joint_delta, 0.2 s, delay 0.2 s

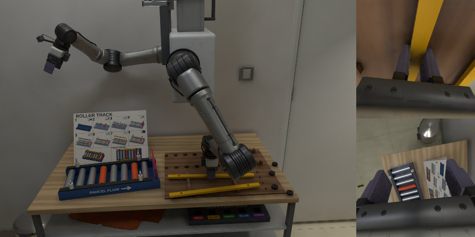R joints 77 18 -52 90 48 -107 52, 635 -90 540, 50 0 -87, 0 -100 0, 94. L joints -32 30 -75 117 -24 -81 -103, -87 85 33, 0 0 -100, 4 100 0, 21. Torso joints 520. Base. Camera 95 1270 810, -2 -93 -37, -100 4 -3

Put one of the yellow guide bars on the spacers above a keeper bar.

L487505489606485406468494 B500500500
